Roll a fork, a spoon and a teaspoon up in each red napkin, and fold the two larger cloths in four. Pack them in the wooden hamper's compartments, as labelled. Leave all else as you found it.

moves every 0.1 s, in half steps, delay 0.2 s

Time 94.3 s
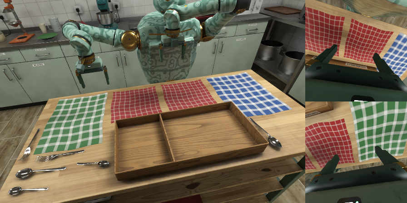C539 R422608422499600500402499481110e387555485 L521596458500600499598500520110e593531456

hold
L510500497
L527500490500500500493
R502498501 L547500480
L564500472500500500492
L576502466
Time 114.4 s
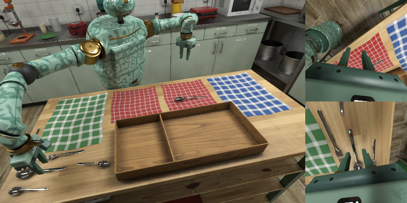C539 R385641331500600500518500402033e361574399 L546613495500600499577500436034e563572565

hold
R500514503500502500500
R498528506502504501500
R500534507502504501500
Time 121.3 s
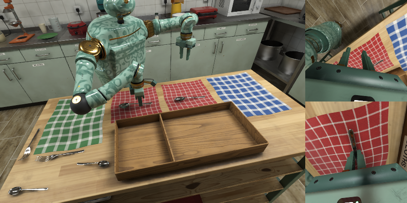C539 R474646425500600500517500401008e415609387 L546613495500600499577499436034e563572565

hold
R498504499
R498510499499500502500
R500514500
R500514500
hold
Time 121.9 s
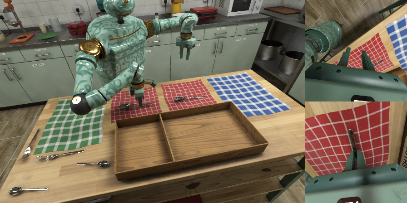C539 R474648425500600500517500401008e415610387 L546613495500600499577500436034e563572565

hold
hold
hold
hold
R500500500500498500519
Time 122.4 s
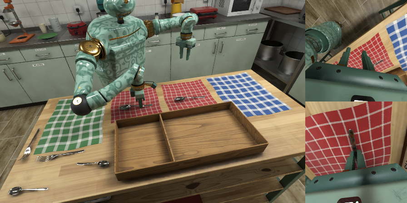C539 R474650424500600500517500401008e414611387 L546613495500600499577500436034e563572565

hold
hold
hold
hold
hold
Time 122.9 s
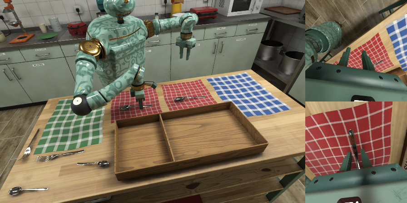C539 R474650424500600500518500402027e414611387 L546613495500600499577500436034e563572565

R497482500
R497464500500502500503
R497454500500500500500
R495450496500498500500
R488454486500492500500
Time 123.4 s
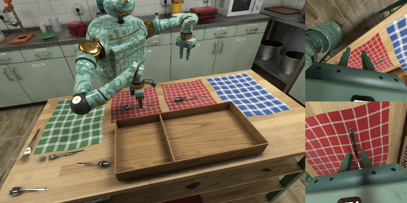C539 R474646424500600500517500401030e415608386 L546613495500600499577500436034e563572565

R482462474500484500500e476478492
R473466456500480500500e455484494
R466468441500482500500e439480496
R457472430500482500500e427478499
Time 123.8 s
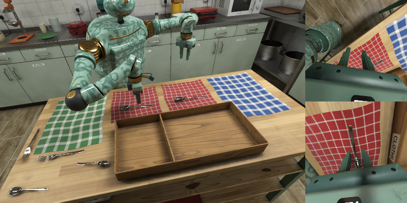C539 R472636421500600500524500403030e413600384 L546613495500600499577500436034e563572565

R450474422500480500500e419482506
R445478419500482500500
R441480418497482500500
R437484420497482500500
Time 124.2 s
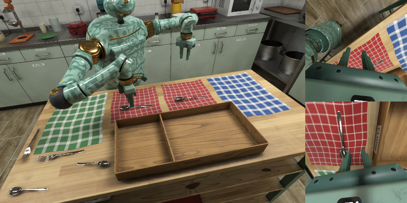C539 R463630406500600501538500407030e397596384 L546613495500600499577500436034e563572565

R435486423500482500500
R435490433500480500500
R434492445497480500500
R432496458497478500500
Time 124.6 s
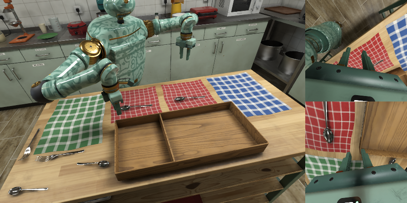C539 R449626388500600501550500413030e379589388 L546613495500600499577500436034e563572565

R432498468498474499500
R430498474498472499500
R427500475500470500500
R424500475500470500500
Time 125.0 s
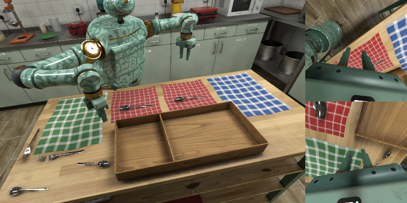C539 R434625378500600500564500423030e364573396 L546613495500600499577500436034e563572565

R422502475500470500500
R419502476498470499500
R419504476498470499500
R418504478499470502500e471496541
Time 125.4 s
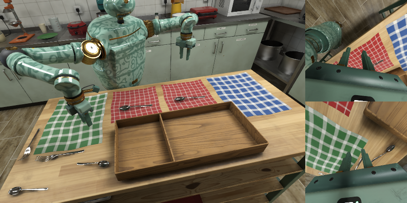C539 R418626373500600500579500439030e355560407 L546613495500600499577500436034e563572565

R419504479499470502500
R421504480500470500500
R420504482500470500500
R422506485499472502500
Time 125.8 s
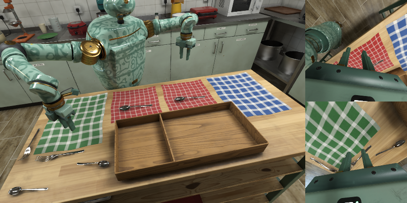C539 R400627367501600500591499459030e348558417 L546613495500600499577500436034e563572565

R425508488499474502500
R425510495499474502500
R424514502499476502500
R424520509499478502500
